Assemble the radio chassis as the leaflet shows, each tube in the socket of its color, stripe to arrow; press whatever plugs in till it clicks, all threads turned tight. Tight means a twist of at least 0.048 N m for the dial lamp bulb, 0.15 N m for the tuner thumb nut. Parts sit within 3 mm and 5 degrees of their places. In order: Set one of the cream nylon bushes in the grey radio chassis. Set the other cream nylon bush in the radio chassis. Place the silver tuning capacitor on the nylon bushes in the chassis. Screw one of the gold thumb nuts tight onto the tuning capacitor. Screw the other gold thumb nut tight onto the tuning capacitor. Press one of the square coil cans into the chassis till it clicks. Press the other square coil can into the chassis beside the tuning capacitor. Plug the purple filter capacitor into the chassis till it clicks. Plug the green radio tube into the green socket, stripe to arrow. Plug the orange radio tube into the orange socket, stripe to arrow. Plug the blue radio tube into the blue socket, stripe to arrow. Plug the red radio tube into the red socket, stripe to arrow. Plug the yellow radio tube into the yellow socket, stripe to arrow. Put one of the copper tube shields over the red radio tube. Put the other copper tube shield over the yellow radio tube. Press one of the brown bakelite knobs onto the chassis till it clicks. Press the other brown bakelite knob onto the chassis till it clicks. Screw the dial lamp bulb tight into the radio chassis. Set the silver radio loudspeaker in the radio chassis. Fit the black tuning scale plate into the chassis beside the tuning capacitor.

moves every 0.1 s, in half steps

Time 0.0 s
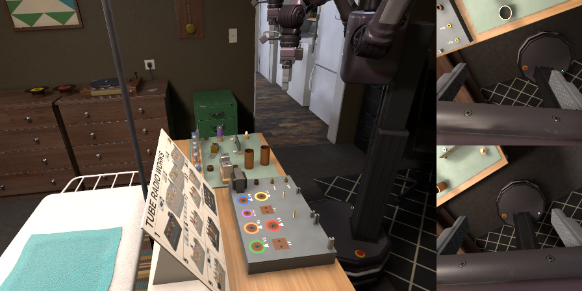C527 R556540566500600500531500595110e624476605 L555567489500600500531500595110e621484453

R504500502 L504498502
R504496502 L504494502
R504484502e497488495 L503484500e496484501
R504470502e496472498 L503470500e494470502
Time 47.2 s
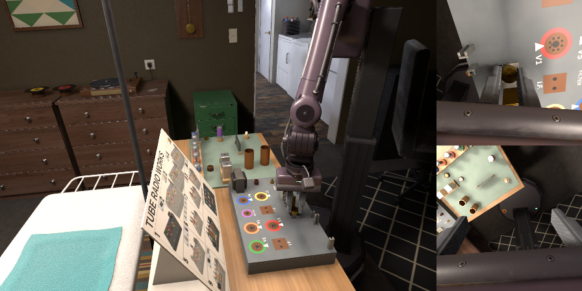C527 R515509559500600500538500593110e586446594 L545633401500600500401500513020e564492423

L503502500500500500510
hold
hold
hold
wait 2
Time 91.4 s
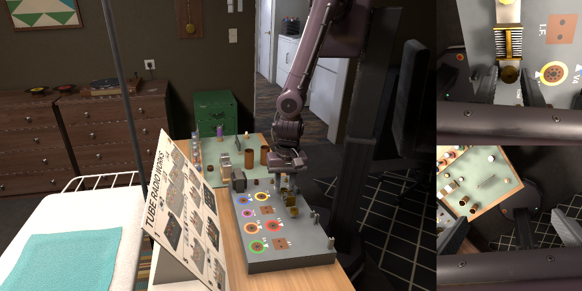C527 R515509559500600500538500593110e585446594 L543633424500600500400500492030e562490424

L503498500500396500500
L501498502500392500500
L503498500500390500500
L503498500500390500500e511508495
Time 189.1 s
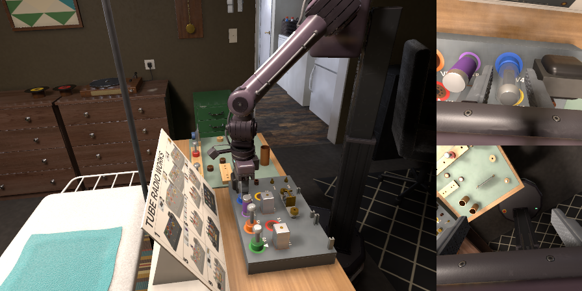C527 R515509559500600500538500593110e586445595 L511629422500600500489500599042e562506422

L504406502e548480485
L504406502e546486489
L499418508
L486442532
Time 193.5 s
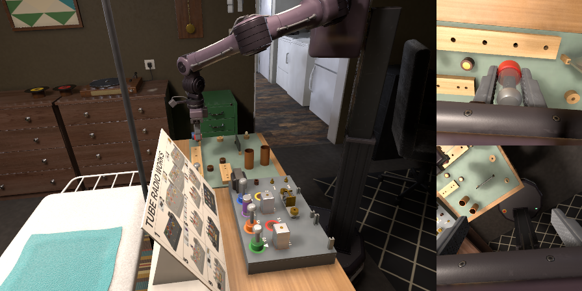C527 R515509559500600500538500593110e586445594 L473619502499600500490500599030e522522458

L580440440
L594462428
L597482419
L593492414
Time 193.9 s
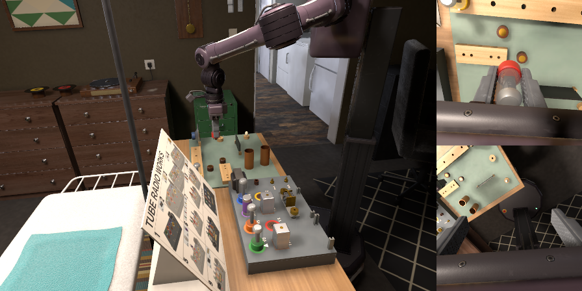C527 R515509559500600500538500593110e586445594 L493612485499600500489500599030e537515437

L588496410502500499500
L583496406
L578496403
L572496397
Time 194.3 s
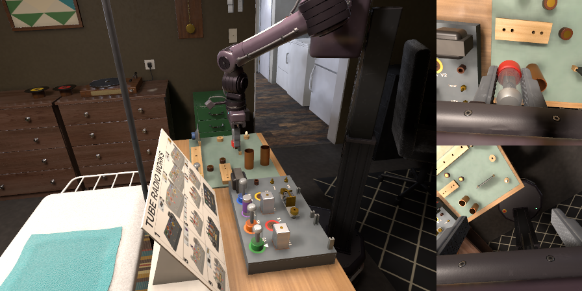C527 R515509559500600500538500593110e586445594 L510611463500600500490500599030e558507424

L564496393e590464471
L557496391e588470479
L550496388
L545496384
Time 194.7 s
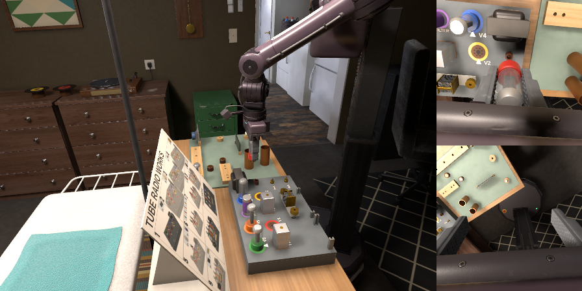C527 R515509559500600500538500593110e586445594 L522611438500600500490500599030e578499419

L537496380
L532494379
L525494379
L519498381e504502499
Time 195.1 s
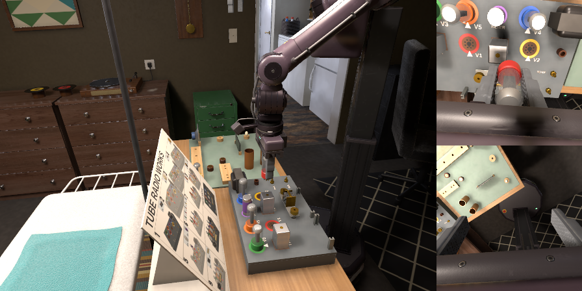C527 R515509559500600500538500593110e586445594 L528610411500600501490499599030e586494419

L514506392e484510499
L507516409e470512499
L503540442
L502558472
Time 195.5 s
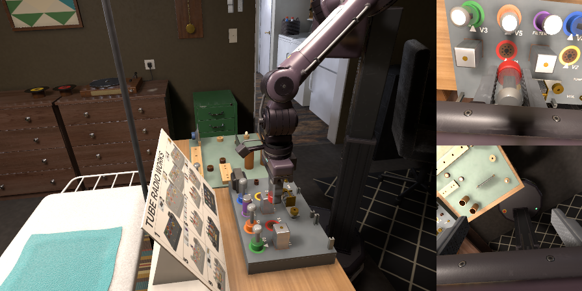C527 R515509559500600500538500593110e586446594 L529617394500600501490499599030e581496419

L501558492
L503546500
L502526503498500501500
L504510502
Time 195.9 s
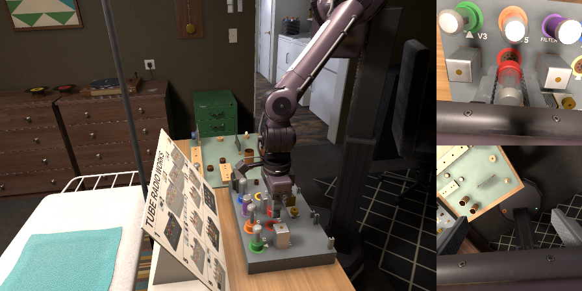C527 R515509559500600500538500593110e586445594 L529626393500600500490500599030e575501419

hold
L504498502
hold
hold
L502514503
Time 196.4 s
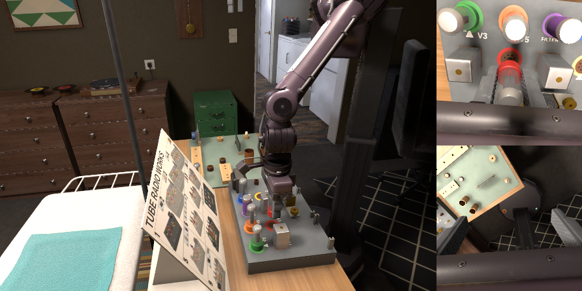C527 R515509559500600500538500593110e586445594 L529626393500600500490500599030e575501419

L504528502
L503528500
L503524500
L504518502
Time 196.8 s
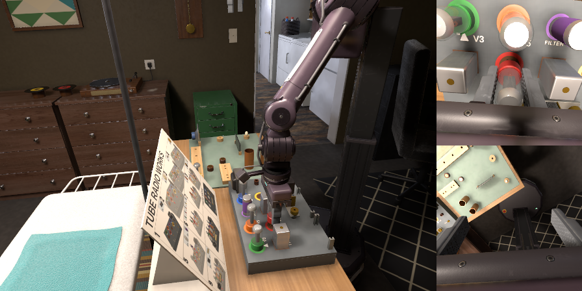C527 R515509559500600500538500593110e586446594 L529633393500600500490500599030e570504420

L504510502
L503502500
hold
hold
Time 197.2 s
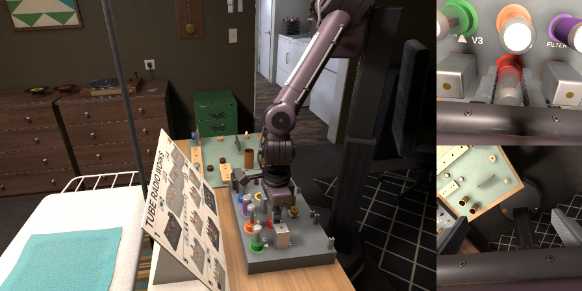C527 R515509559500600500538500593110e586445594 L529634393500600500490500599030e569504420

L502508503
L502516503
L503518500
L501518502
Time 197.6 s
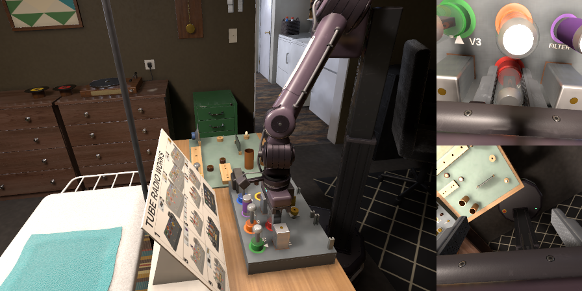C527 R516509560500600500538500593110e586445594 L529637393500600500490500599030e567506421

L501522502
L501526502
L501528502
L501526502
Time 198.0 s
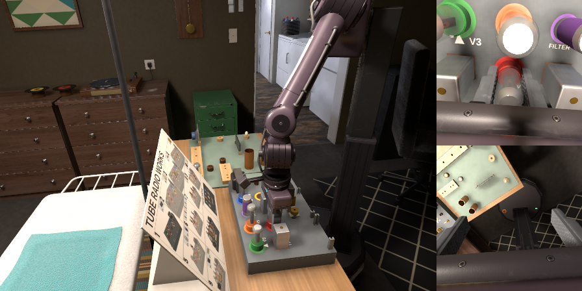C527 R516510560500600500538500593110e585446593 L529637393500600500489500599030e565506421

L501516502e488500504
L501504502e497494502
L501500502e498496501
L501496502e498496501
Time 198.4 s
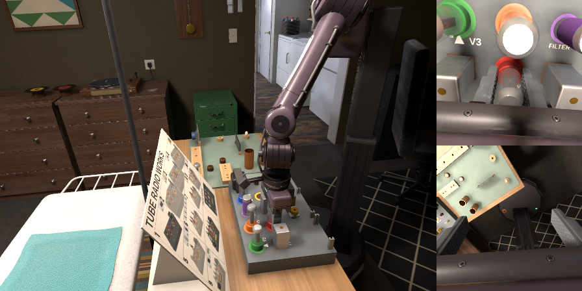C527 R515510559500600500538500593110e585446593 L529637393500600500490500599030e566505421

hold
hold
hold
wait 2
L501498502
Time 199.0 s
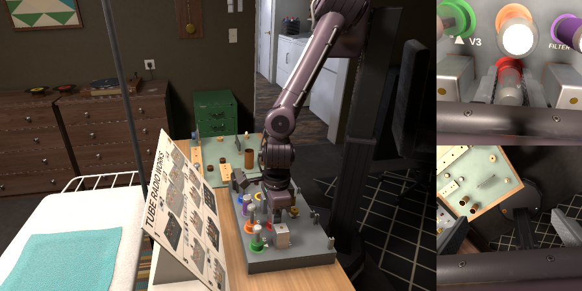C527 R515509559500600500538500593110e586445594 L529637393500600500490500599030e566505421

L501500502500500500512
L501502502
hold
hold
hold
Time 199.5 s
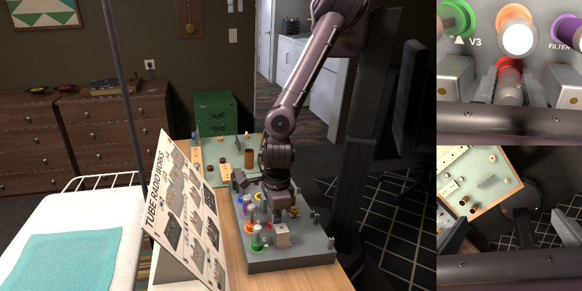C527 R515509559500600500538500593110e586445594 L529637393500600500489500599030e565505421

hold
hold
hold
hold
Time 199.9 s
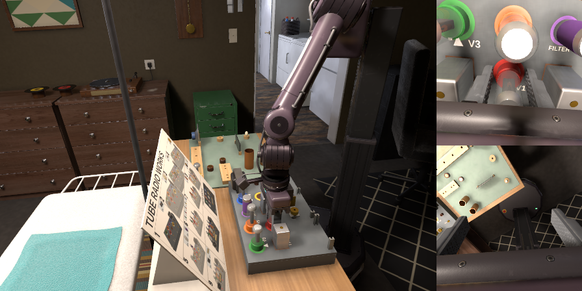C527 R515510559500600500538500593110e586445594 L529638393500600500490500599042e565505421

L506496501
L507492503
L504474502
L503452500
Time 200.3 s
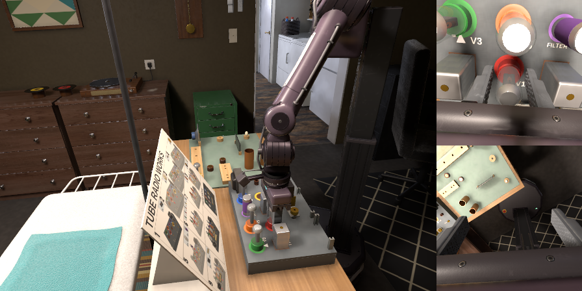C527 R515509559500600500538500593110e586445594 L529634393500600500490500599042e567504421

L503430500
L502414503
L502416503
L497428510
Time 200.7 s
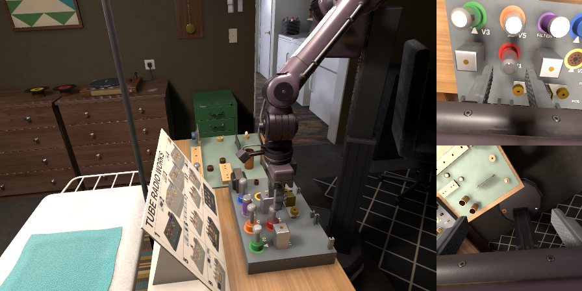C527 R515509559500600500538500593110e586445594 L529616394500600499490501599042e578495419

L479446529502494499500
L458464552502488499500
L440482575500482500500
L427494591500476500500
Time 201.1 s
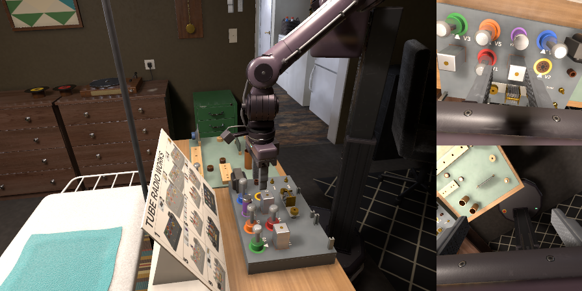C527 R515509559500600500538500593110e586445594 L518610406500600500479500598042e578494419

L424502596500472500500
L424506593500468500500
L425508595500468500500
L425508595500468500500
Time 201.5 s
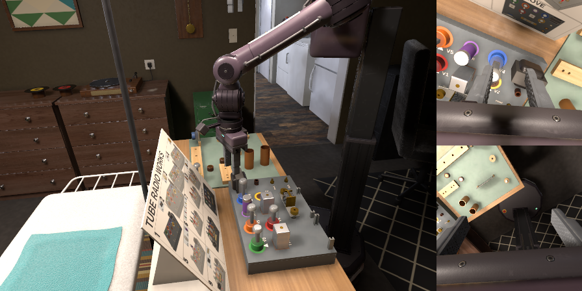C527 R515509559500600500538500593110e586445594 L500612427500600500456500590042e566502421

L425506595501466502500
L424508593501466502500
L424510593500470500500
L426514592500474500500
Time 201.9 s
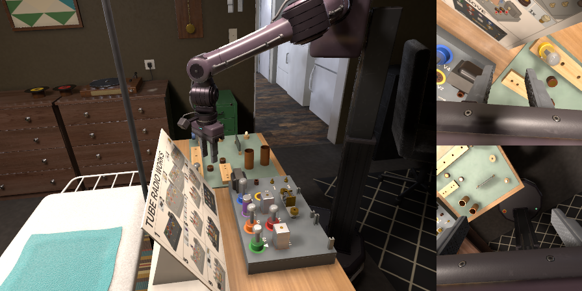C527 R515509559500600500538500593110e586445594 L483614448500600500436500577042e549511428

L433524582498478501500e421536558
L447534570498484501500
L467536543500490503500
L492536516
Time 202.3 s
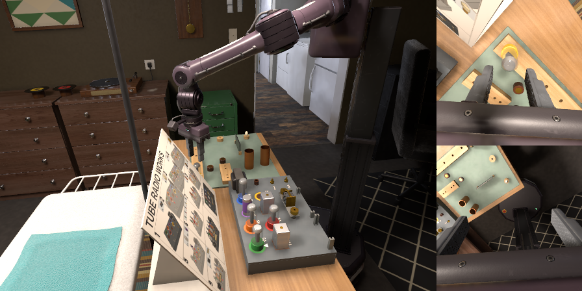C527 R515510560500600500538500593110e586445594 L472622460500600500428500569042e536518439

L501520502
hold
hold
L504498502500500500500
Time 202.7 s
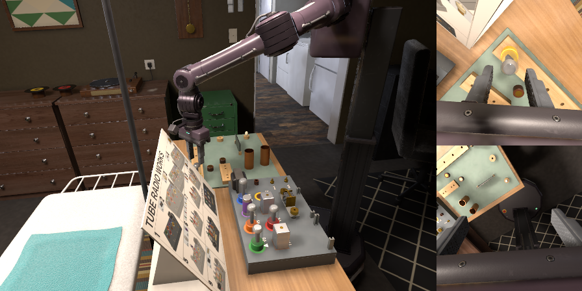C527 R516509559500600500538500593110e586445594 L472624460500600500428500569042e535520440

L502500503
L504516502
L503534500500498500500
L503548500
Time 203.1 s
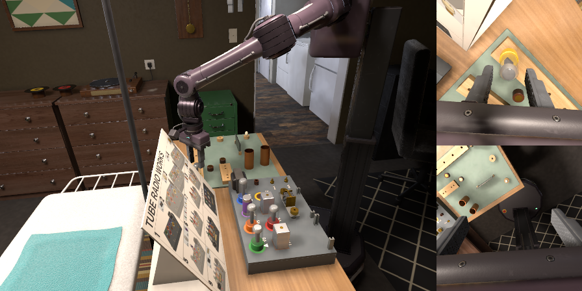C527 R515509559500600500538500593110e586445594 L472629460500600500427500569042e534522441

L504552502
L504548502
L503540500
L503530500
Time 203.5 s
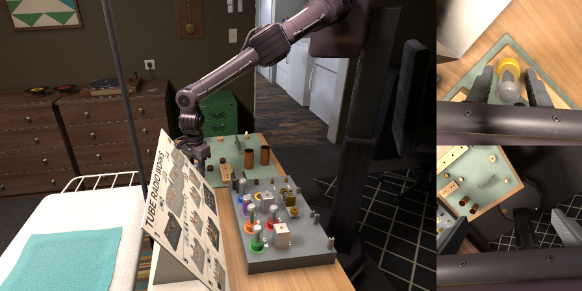C527 R515509559500600500538500593110e586445594 L472640460500600500427500569042e532527446

L506518501500500500460
L504506502500500500460
L504500502500500500460
hold
